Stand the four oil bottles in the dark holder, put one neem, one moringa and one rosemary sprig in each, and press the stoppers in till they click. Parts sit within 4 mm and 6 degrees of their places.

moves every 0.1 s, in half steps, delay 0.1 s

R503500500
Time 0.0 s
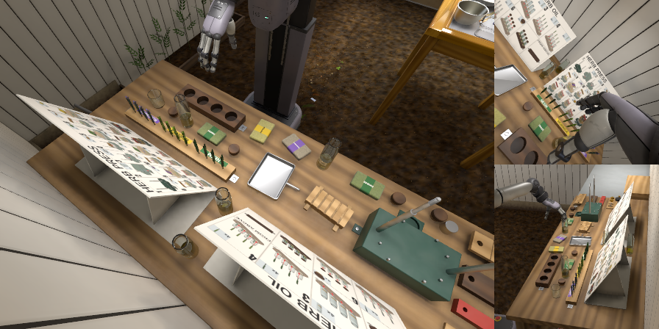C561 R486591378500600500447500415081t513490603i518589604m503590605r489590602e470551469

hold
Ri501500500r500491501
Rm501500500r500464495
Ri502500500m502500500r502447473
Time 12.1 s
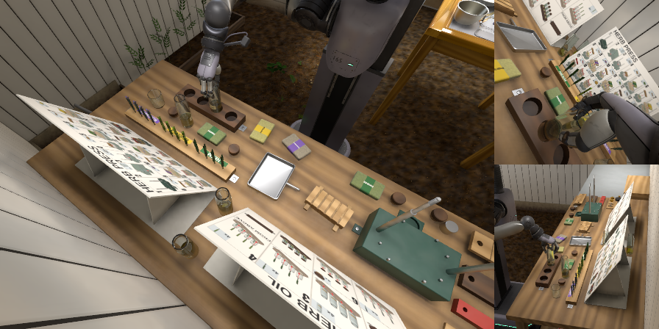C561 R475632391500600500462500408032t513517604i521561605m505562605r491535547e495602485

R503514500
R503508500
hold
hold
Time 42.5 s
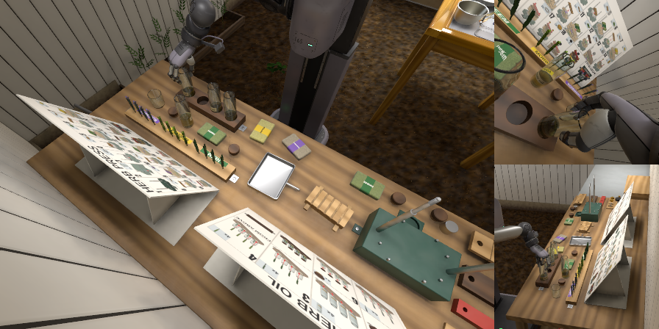C561 R450634409492599511420500440032t512517604i520562605m505562605r491536547e462583494

Rt500499500i500502500m500501500
Rt500498500i500503500m500503500
Rt500497500i500504500m500504500
Rt500492500i500507500m500508500r500499502
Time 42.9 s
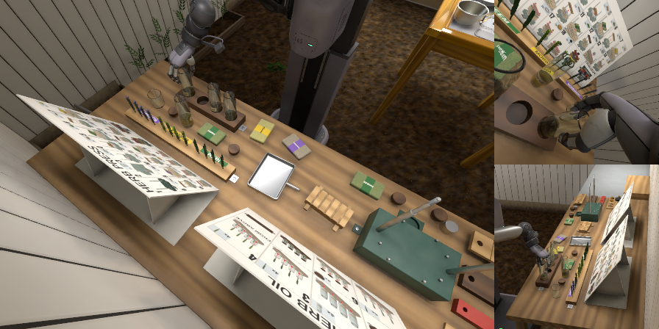C561 R450634409492599511420500440037t513515604i520564606m505564606r491536547e462583494

Rt500492500r500499504
Rt500495500r500498505
Rr500499505
Rr500500504
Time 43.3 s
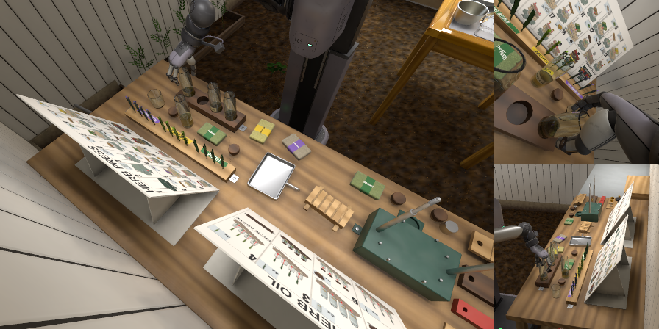C561 R450634409492599511420500440051t512507604i520571606m505572606r491534551e462583494

hold
hold
R502484499r500500501
R502462499
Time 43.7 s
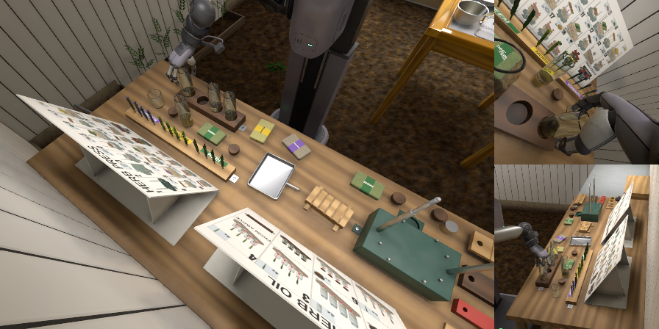C561 R450634409492599511420500440052t512507604i520571606m505572606r491534555e462583494

R502428496
R501396492
R503398465496496498500
R503434424492490493500
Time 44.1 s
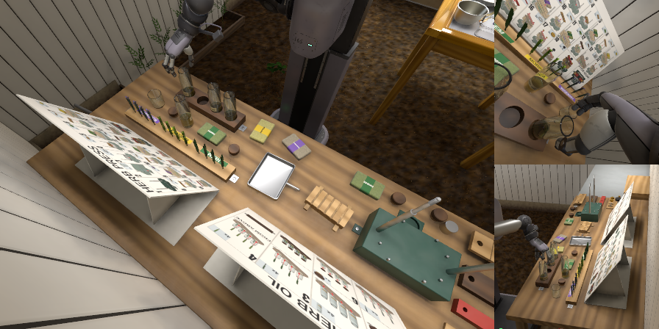C561 R449622409492599511420500440052t512507604i520571606m505572606r491534555e462580494

R504476388487484490500e498462420
R502508366485482487500e494476405
R502524376486484488500
R503532404488488491500
